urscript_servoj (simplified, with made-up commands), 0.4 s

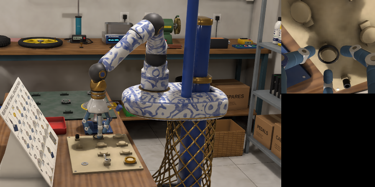R joints -76 51 -40 91 39 53 -9, 393 392 31, -1 0 -100, 86 52 -1, 50, tips 0 -33 146, 28 16 147, -29 17 146. Torso joints 518. Base. Camera 602 2030 689, -22 -93 -28, -98 21 4
servoj([-1.3232, 0.8939, -0.6904, 1.5869, 0.6884, 0.9208, -0.1599])
rq_move(165)
set_thumb([0.000, -0.033, 0.146])
set_index([0.028, 0.016, 0.147])
set_middle([-0.029, 0.017, 0.146])
set_torso([0.518])
set_base([0.000, 0.000, 0.0000])

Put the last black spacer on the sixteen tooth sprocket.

servoj([-1.3263, 0.9222, -0.6948, 1.5872, 0.7214, 0.9055, -0.1800])
rq_move(166)
